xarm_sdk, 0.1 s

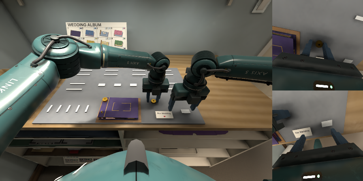R 387 -193 67, 1 0 -100, 4 -100 0, 87. L 465 -83 29, 0 0 -100, -2 -100 0, 36. Base. Head 0 44. Camera 112 0 433, 72 0 -69, 0 -100 0
right.set_servo_cartesian([387.3, -193.1, 66.8, -180.0, -0.3, 2.2])
right.set_gripper_position(671)
left.set_servo_cartesian([465.1, -82.9, 28.8, -179.9, 0.0, -0.9])
left.set_gripper_position(278)
base.move(0.0, 0.0, 0.0)
head.move(0.1, 43.9)

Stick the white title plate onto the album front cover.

right.set_servo_cartesian([387.2, -193.1, 66.8, -180.0, -0.3, 2.2])
left.set_servo_cartesian([464.9, -82.9, 24.4, -179.9, -0.1, -0.9])
base.move(0.0, 0.1, 0.0)
head.move(-0.1, 43.9)
